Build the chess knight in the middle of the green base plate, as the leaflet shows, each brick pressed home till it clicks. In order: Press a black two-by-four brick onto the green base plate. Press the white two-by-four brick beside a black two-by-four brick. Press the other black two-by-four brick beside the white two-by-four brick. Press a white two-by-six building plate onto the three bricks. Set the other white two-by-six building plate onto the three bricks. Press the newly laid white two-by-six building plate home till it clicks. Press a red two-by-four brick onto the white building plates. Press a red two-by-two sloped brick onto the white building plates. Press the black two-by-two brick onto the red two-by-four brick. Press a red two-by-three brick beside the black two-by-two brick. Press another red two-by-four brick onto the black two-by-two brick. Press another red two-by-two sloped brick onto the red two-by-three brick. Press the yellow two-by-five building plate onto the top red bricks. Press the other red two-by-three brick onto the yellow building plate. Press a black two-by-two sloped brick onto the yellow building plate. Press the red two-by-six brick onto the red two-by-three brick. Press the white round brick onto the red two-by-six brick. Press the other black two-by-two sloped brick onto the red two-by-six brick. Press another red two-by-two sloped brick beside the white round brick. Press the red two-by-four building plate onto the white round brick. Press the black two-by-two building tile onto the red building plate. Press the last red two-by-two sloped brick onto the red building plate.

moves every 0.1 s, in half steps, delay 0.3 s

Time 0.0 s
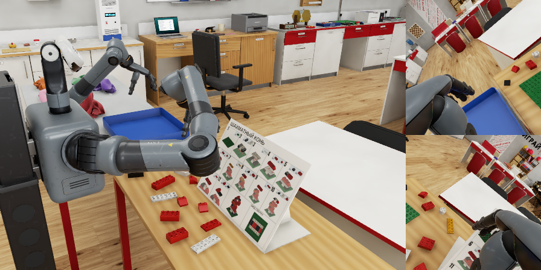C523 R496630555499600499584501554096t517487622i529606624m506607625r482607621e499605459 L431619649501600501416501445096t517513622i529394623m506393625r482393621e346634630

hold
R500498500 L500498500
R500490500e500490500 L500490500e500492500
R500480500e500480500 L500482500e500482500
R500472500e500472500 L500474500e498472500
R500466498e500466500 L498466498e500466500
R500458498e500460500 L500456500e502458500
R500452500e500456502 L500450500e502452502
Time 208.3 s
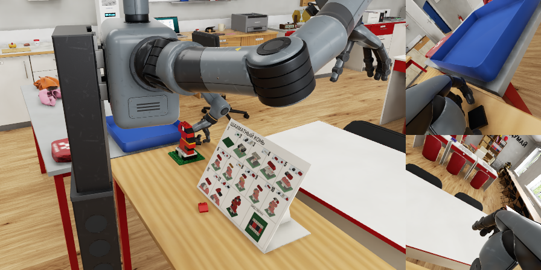C523 R596557474500600500595500530096t517487622i529606623m506607625r482607621e531534392 L494688655499600500600501504026t518483607i527425609m506456575r487460566e478581606

hold
Lt500498500i500502500
Lt500495500i500505500
hold
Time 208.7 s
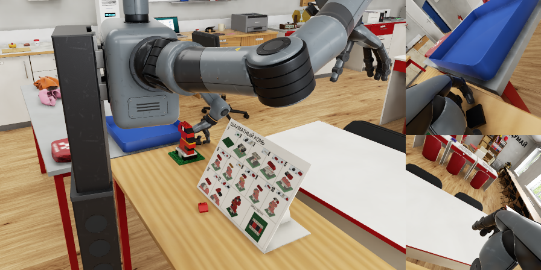C523 R596557474500600500595500530096t517487622i529606623m506607625r482607621e531534392 L494689655500600500600500504026t517483607i527425609m506456575r487460566e478582606

Li500505500
Lt500498500i500505500
Lt500498500i500505500
Lt500498500i500505500
Li500499500
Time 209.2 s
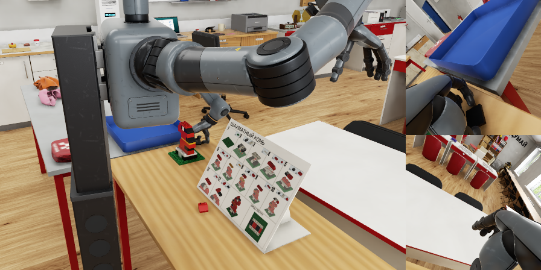C523 R596557474500600500595500530096t517487622i529606623m506607625r482607621e531534392 L494688655500600500600500504018t518478607i526431609m506456575r487460566e478582606

Lt500499500i500501499m500500499
L500500500t500498499i500503498m500500497r500500497
L500498500500498500500i500504499
L500488500t500497499i500505499m500500497r500500497
L500474500m500500497r500500497
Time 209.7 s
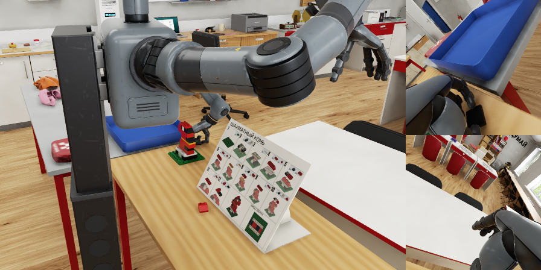C523 R596557474500600500595500530096t517487622i529606623m506607625r482607621e531534392 L494688655500600500600500504015t518476607i526433609m506456575r487460566e478582606

L500454500500496500500m500500497r500500497
L498438498500488500500m500500497r500500497
L499416496500478500500
L498398489500472500500m500500497r500499498
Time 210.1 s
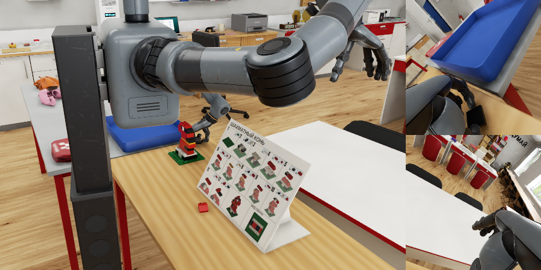C523 R596557474500600500595500530096t517487622i529606623m506607625r482607621e531534392 L494686655500600500600500505014t517476608i526434609m506456571r487460563e477577609

L493388479500466500500
L486386463498464502500
L476394446498464502500
L469406430498464500500
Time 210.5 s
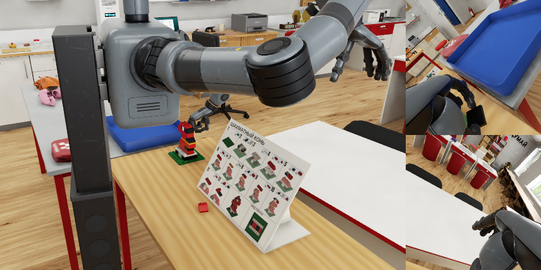C523 R596557474500600500595500530096t517487622i529606623m506607625r482607621e531534392 L494669653500600501598500519014t517475608i526434609m506456567r487459560e473559617

L460426421498466502500
L456446418498470502500
L461472427498474502500
L469494440498480502500
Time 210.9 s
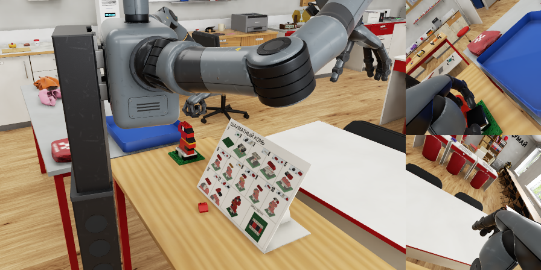C523 R596557474500600500595500530096t517487622i529606623m506607625r482607621e531534392 L488644640501600501589499547014t517475608i526434609m506456566r487459559e454536622

L478516458498484502500
L488530476498488502500
L496530489
L500522498
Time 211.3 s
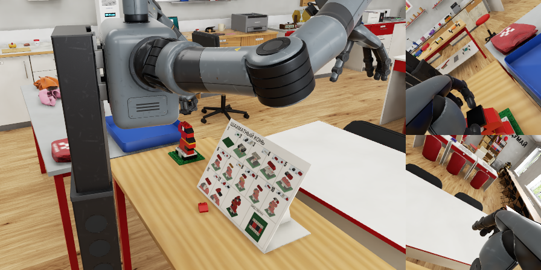C523 R595557474500600500595500530096t517487622i529606623m506607625r482607621e531534392 L480639625500600501579499561014t517475608i526434609m506456566r487459559e445532621

L500510500
hold
hold
L498502500502500498500
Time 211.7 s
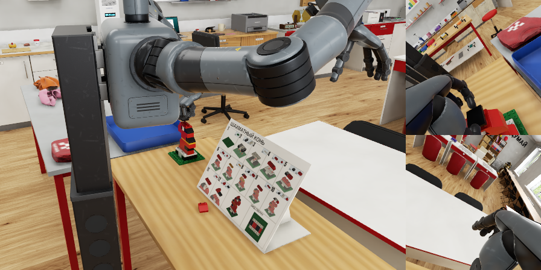C523 R596557474500600500595500530096t517487622i529606623m506607625r482607621e531534392 L480645623499600500577500564014t517475608i526434609m506456566r487459559e447534622

L496504497
L498506498e506494499
L498508498
L500508500
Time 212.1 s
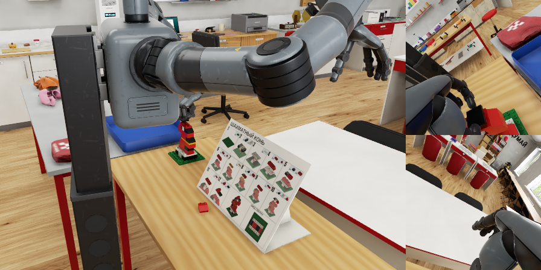C523 R596557474500600500595500530096t517487622i529606623m506607625r482607621e531534392 L479645623500600501577500564014t517475608i526434609m506456566r487459559e446534622

L500510500
L500514500
L500516502
L502518502
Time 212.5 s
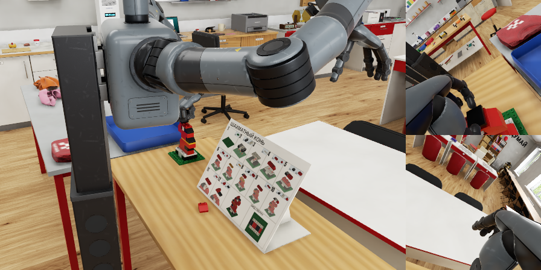C523 R596557474500600500595500530096t517487622i529606623m506607625r482607621e531534392 L479647623500600501577499564014t517475608i526434609m506456566r487459559e448534622

L502518502
L502518502
L500518502
hold
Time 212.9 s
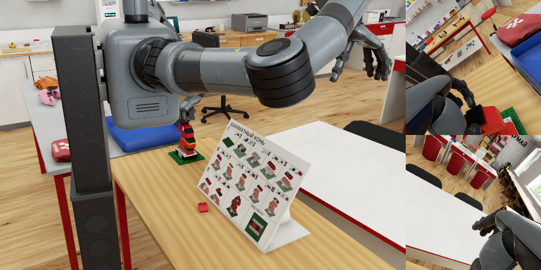C523 R595557474500600500595500530096t517487622i529606623m506607625r482607621e531534392 L479649623500600501577499564014t517475607i526433609m506456566r487459559e449535622

hold
hold
L498504500t501499500i500503499
L498498500t500500499i500501500
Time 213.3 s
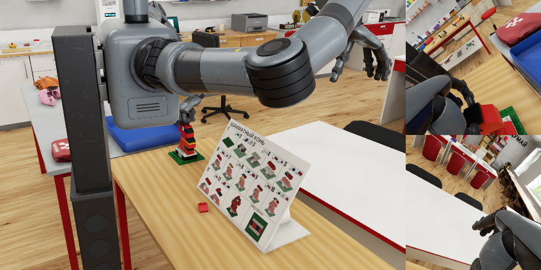C523 R596557474500600500595500530096t517487622i529606623m506607625r482607621e531534392 L480650623500600501577499564014t517475607i526432609m506456566r487459559e450536622

L498486500t500501500i500499500
L498474500t500502500i500498500
L498460500t500503500i500498500
L500454500t500506500i501494500m500500503r500501503
L500470498t500506500m500500506r500501505
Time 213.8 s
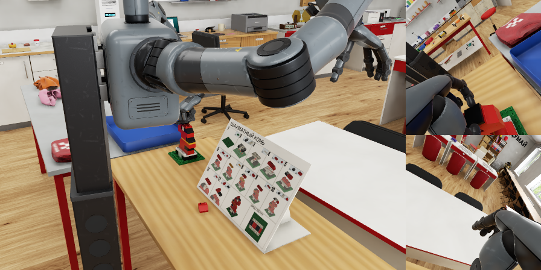C523 R596557474500600500595500530096t517487622i529606623m506607625r482607621e531534392 L479648623500600501577499564015t517476607i526432609m506456566r487459559e448534622

Lt500504501i500496500m500500506r500501506
Li500498500m500500505
L500502502m500500503r500500503
Lm500500502
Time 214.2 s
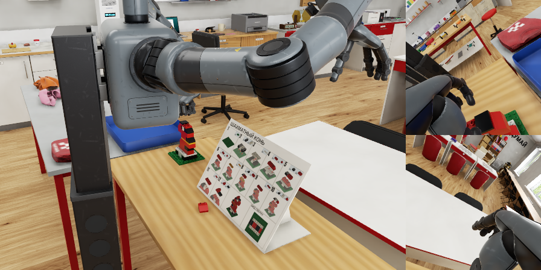C523 R595557474500600500595500530096t517487622i529606623m506607625r482607621e531534392 L479641623501600501577499564024t517482607i526426609m506456570r487460562e444531621

hold
Lt500501501i500499502m500500502
Lt500505507i500492510m500499512
Lt500514514i501481515m500490532
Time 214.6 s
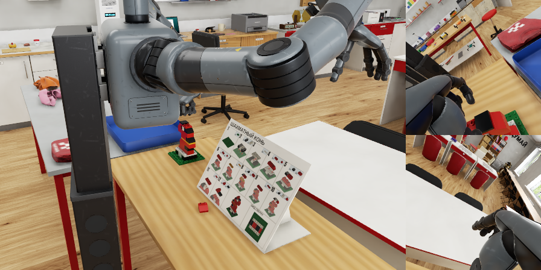C523 R596557474500600500595500530096t517487622i529606623m506607625r482607621e531534392 L479641623500600501577499564026t517483608i527425609m506456574r487460566e444532621

Lt500525513i502476512m500462546
Lt500523507i502483505m500440536
Lm500456517
Lt500506499i500496499m500473501
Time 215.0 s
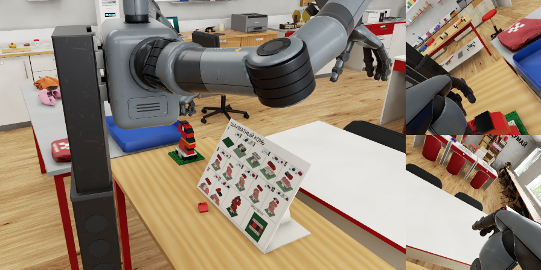C523 R596557474500600500595500530096t517487622i529606623m506607625r482607621e531534392 L479641623500600501577499564045t517492619i528409623m506452599r487460566e444532621

Lt500503499m500489498
Lm500493499
L503496494t500495502i499506501m500507500
L510492487500498498500t500489502i499512501m500512500
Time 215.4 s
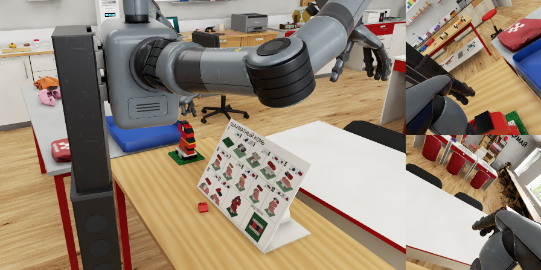C523 R596557474500600500595500530096t517487622i529606623m506607625r482607621e531534392 L479641623500600501577499564096t517512622i529396624m506398625r487460566e444532621

L520490473500492498500t500485501m500512500
L530492454500482500500i499507499m500511500
L537498433500472500500t500494500i499507499m500511500
L542506414500462500500i499508500m500505500
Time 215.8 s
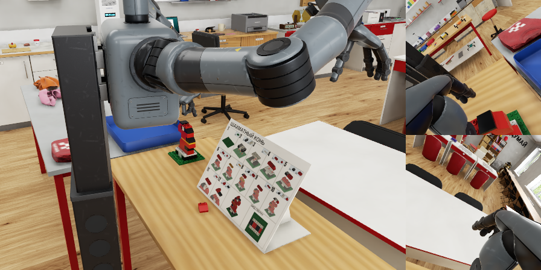C523 R596557474500600500595500530096t517487622i529606623m506607625r482607621e531534392 L481640621501600501576499565085t516506623i528406626m506404625r487460566e444531621

L543512397498452500500t500498498i500503500m500504500
L536520386498442500500t500502500i500499500m500501500
L529526383498436498500t500493500i500503499m500506499r500500499e508506501
L520530384498432498500t500498500i500501500m500501500r500500501
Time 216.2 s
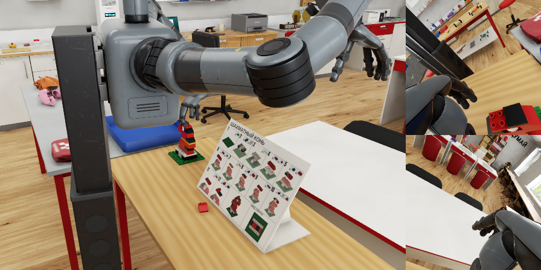C523 R596557474500600500595500530096t517487622i529606623m506607625r482607621e531534392 L489641605500600501559499581066t517497624i527415625m506414625r487460566e447533622

L511530390498432498500t500497500i500502500
L502534397498432498500t500499500i500502500m500499500r500500501
L499534407498434498500t501488499i499507499m500505499r500500498
L498534413498434498500t500499500i500499500m500499500r500500499
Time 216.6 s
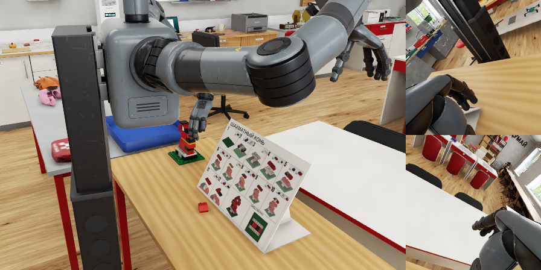C523 R596557474500600500595500530096t517487622i529606623m506607625r482607621e531534392 L495647580500600501515499599060t517493624i527416625m506417624r487460566e448535622

L497532418500436498500t500500499i500497500
L494532422500438498500t500504500r500500501
L495532426500438498500i500499500m500499500
L495532428500436498500
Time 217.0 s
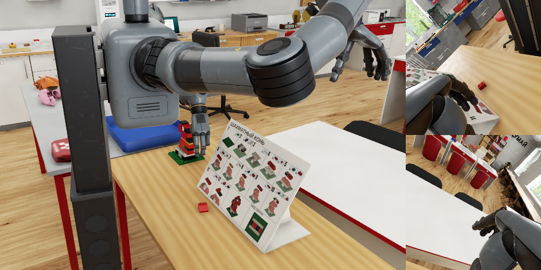C523 R596557474500600500595500530096t517487622i529606623m506607625r482607621e531534392 L495654561500600501467499594054t517488624i527418625m506418624r487460566e449542623

L497530431500436498500
L500530433500436498500
L504532434500436498500e499610469
L508532434500434498500e503618454
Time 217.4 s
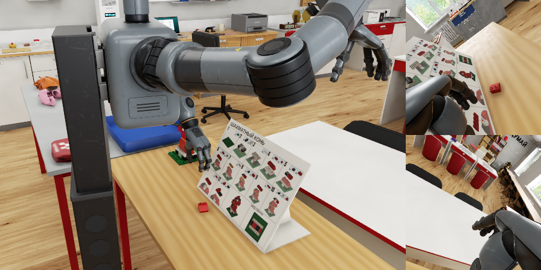C523 R596557474500600500595500530096t517487622i529606623m506607625r482607621e531534392 L494661545499600501428499569058t517491624i527416625m506416624r487460567e445560621

L512532437500434498500e501618441
L515532442500436498500e497614429
L516528450502442498500e495600426
L516524460502452500500
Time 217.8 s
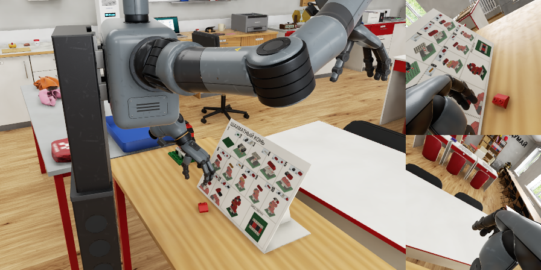C523 R596557474500600500595500530096t517487622i529606623m506607625r482607621e531534392 L496668531499600500404500528058t517491624i527416625m506416624r487460567e445584612

L515520472502464500500
L513518482502476500500
L508514489500486500500
hold
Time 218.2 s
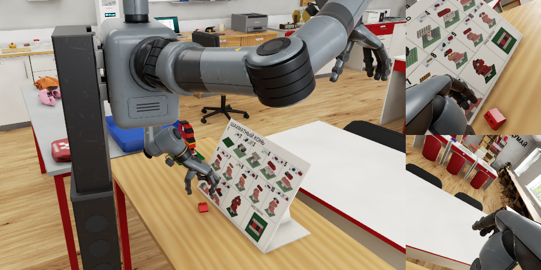C523 R596557474500600500595500530096t517487622i529606623m506607625r482607621e531534392 L500674521500600500401500488058t517491624i527416625m506416624r487460567e445601598

hold
hold
L500508498t500494500i500505500m500505500
L501520496
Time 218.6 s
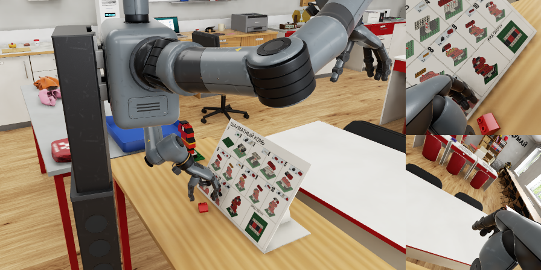C523 R596557474500600500595500530096t517487622i529606623m506607625r482607621e531534392 L501676519500600500402499479058t517491624i527416625m506416624r487460567e444604595

L499530496500498500500i500505500m500505500
L498534498t500496500i500505500m500505500
L500528498t500496500i500505500m500505500e507506491
L500520500i500505500m500505500
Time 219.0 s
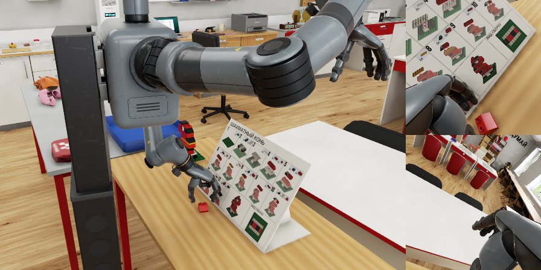C523 R596557474500600500595500530096t517487622i529606623m506607625r482607621e531534392 L501679519500600500402500479049t517486624i527420625m506420625r487460567e444605593

L500510500t500496500i500505500m500505500
Lt499496500i500505500m500505500
Lt499496500i500505500m500505500
Lt500496500i500505500m500505500
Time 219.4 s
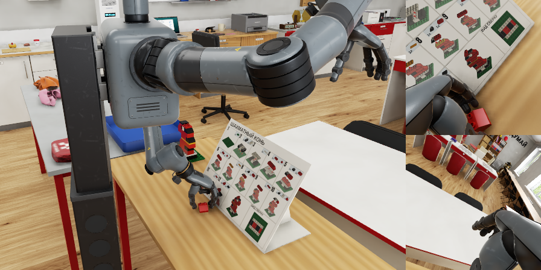C523 R596557474500600500595500530096t517487622i529606623m506607625r482607621e531534392 L501685519500600500402500478040t517482624i526426625m506426624r487460567e445606592

Lt500496500i500505500m500505500
Lt501500500i500505500m500505500
Lt501493499i500503499m500502499
L500498500t502481495i499507498m500507497r500500498
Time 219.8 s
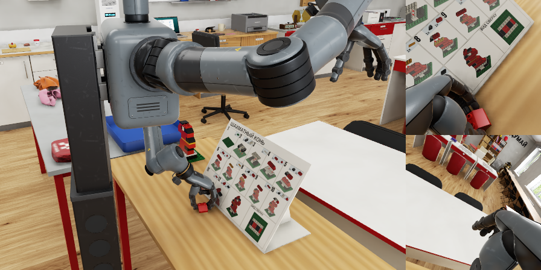C523 R596557474500600500595500530096t517487622i529606623m506607625r482607621e531534392 L501685518500600500402500478030t517478624i525432625m506432625r487460567e445606592

L500488500t503469490i499512496m500511495r500500497
L498474502t503469489i499514495m500513494
L486466510t503469490i499516495m500515494r500500497
L472464522i499517495r500500497
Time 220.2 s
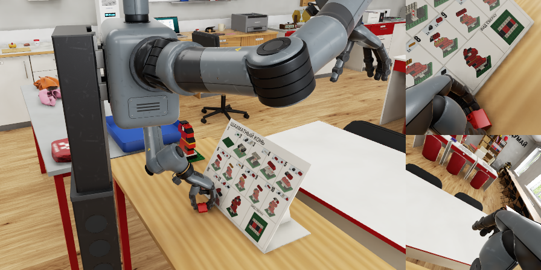C523 R596557474500600500595500530096t517487622i529606623m506607625r482607621e531534392 L501685518500600500402500478027t517477624i525433625m506434624r487460566e445606592

L450464537r500500497e469464540
L427466549r500500497e458450550
L411466561500498498500e445434554
L402466570500496498500r500499497e439418555
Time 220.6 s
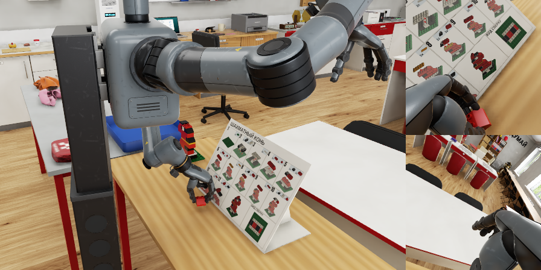C523 R596557474500600500595500530096t517487622i529606623m506607625r482607621e531534392 L497677522500600500402500479026t517475623i525433625m506434624r487460562e440601598

L398464579500494500500e443400554
L406464584
L418460594500494500500r500499499
L431456604500492500500
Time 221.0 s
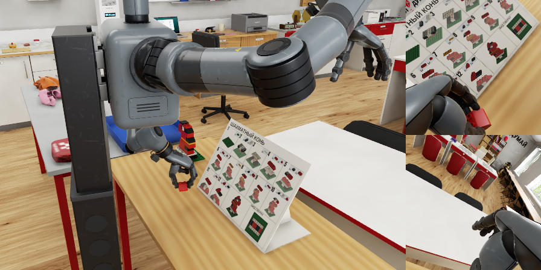C523 R596557474500600500595500530096t517487622i529606623m506607625r482607621e531534392 L480670533501600500403500477026t516475623i525433625m506434624r487460559e431589607

L452454614500492502500
L473452619500492502500
L499450621502490500500
L518450618502490500500
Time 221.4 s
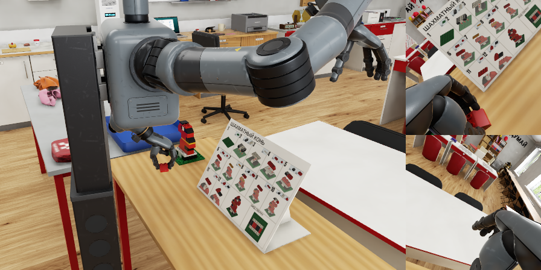C523 R596557474500600500595500530096t517487622i529606623m506607625r482607621e531534392 L461660556500600500404500472026t516475623i525433625m506434624r487458557e422553618

L536452617500488500500
L547454615500488500500
L557458612500486500500
L562462605500486500500
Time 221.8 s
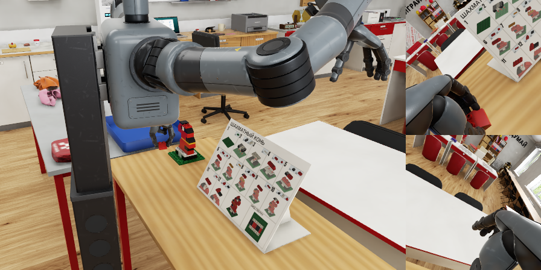C523 R596557474500600500595500530096t517487622i529606623m506607625r482607621e531534392 L462649582500600500406500465026t516475623i525433625m506434624r487458557e424523614

L562470593502488498500
L557480578502488498500
L546492558500490500500
L534502542500494500500
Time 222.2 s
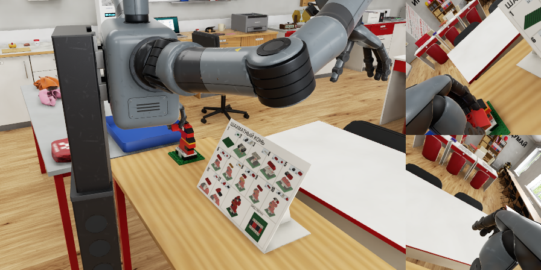C523 R596557474500600500595500530096t517487622i529606623m506607625r482607621e531534392 L474640605500600500410500456026t516475623i525433625m506434624r487458557e424511608

L519510521
L505514507
L500510500
L498504500
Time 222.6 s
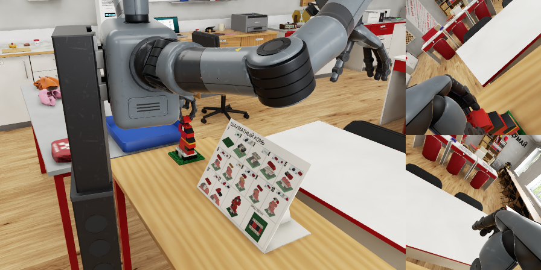C523 R596557474500600500595500530096t517487622i529606623m506607625r482607621e531534392 L483639617500600500413499451026t516475623i525433625m506434624r487458557e424513610

hold
hold
L498504502498502498500
L495506503499506496500
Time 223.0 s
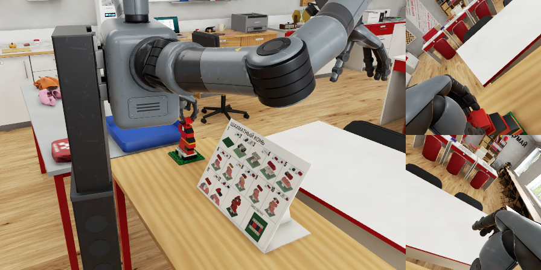C523 R596557474500600500595500530096t517487622i529606623m506607625r482607621e531534392 L484641617500600500413500450026t516475623i525433625m506434624r487458557e424514611

L496508501498504498500
L498510502
L500510500
L500510500
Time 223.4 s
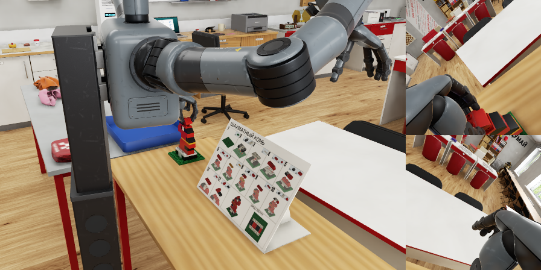C523 R596557474500600500595500530096t517487622i529606623m506607625r482607621e531534392 L483642618502600500412501453026t516475623i525433625m506434624r487458557e424515611

L500512500
L498514500
L498516500
L498516500
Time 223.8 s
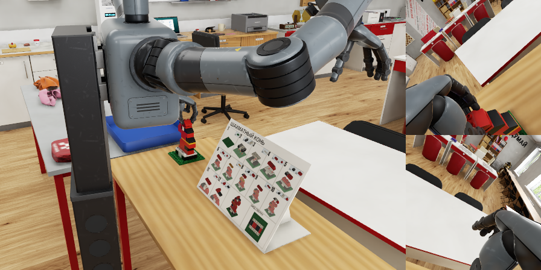C523 R596557474500600500595500530096t517487622i529606623m506607625r482607621e531534392 L483644618502600499412501453025t516476623i525434625m506434624r487458557e425517612

hold
hold
L498508500t502484496i499508498m500508497
L500502500t500501500i500501500m500501500
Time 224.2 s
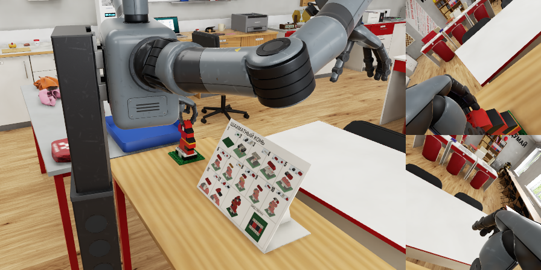C523 R595557474500600500595500530096t517487622i529606623m506607625r482607621e531534392 L483644617502600500412501453025t516475623i525434625m506434624r487458557e425518613

L500502500i500499500m500499500
L500498500t500501500i500498500m500498500
L498488500t500501500i500498500m500498500
L500476500t500502500i500497500m500498500
L502464498t500507500i501492500m500492500r500501504
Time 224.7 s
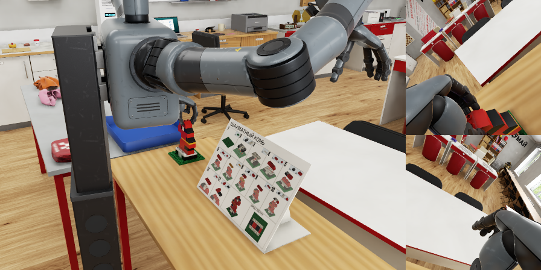C523 R596557474500600500595500530096t517487622i529606623m506607625r482607621e531534392 L483644618501600499412501453029t516478624i525432625m506432624r487458557e425517612

L509456497t501511500i501487500m500487500r500501505
L525458498t501515500i502484500m500483500r500501505
L543464499t501516500i502483500m500483500r500501505
L559462509500500502500t500513500i501487500m500487500r500501505
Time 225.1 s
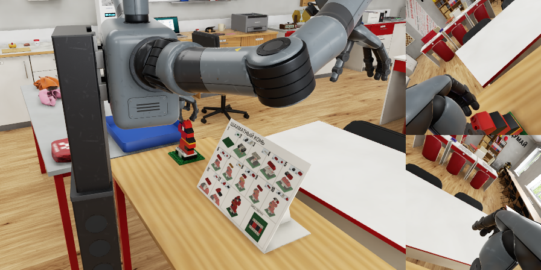C523 R596557474500600500595500530096t517487622i529606623m506607625r482607621e531534392 L483640617502600499412501452036t516481624i526428625m506429625r487458558e424513610

L571456523502500502500t500507500
L572450544
L568450559
L557462564
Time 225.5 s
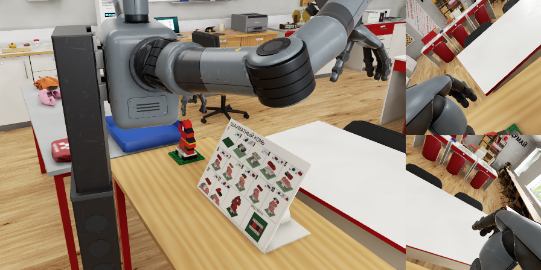C523 R596557474500600500595500530096t517487622i529606623m506607625r482607621e531534392 L491631618501600499412500452074t517499624i528408625m506408625r487460565e424508607

L544480558
L528498541
L515512523
L505510509
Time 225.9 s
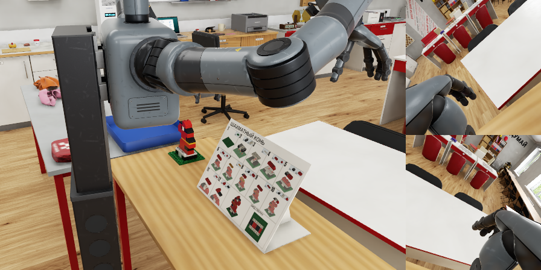C523 R596557474500600500595500530096t517487622i529606623m506607625r482607621e531534392 L507621631500600499412500453080t517501624i528405625m506405625r487460567e429507608

L502504502
hold
hold
hold
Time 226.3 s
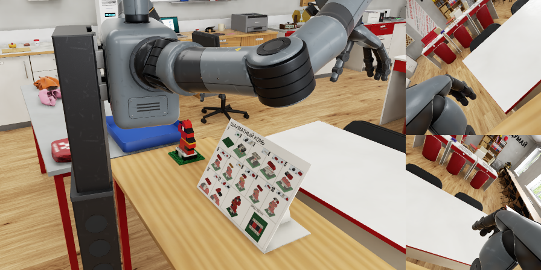C523 R596557474500600500595500530096t517487622i529606623m506607625r482607621e531534392 L510622635500600499412500453080t517501624i528405625m506405625r487460567e430510610

hold
hold
hold
hold
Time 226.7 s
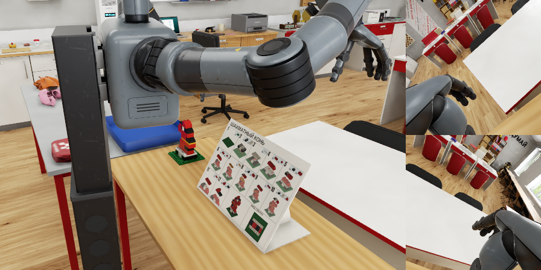C523 R596557474500600500595500530096t517487622i529606623m506607625r482607621e531534392 L510622635500600500412500453080t517501624i528405625m506405625r487460567e430510610

hold
hold
hold
hold
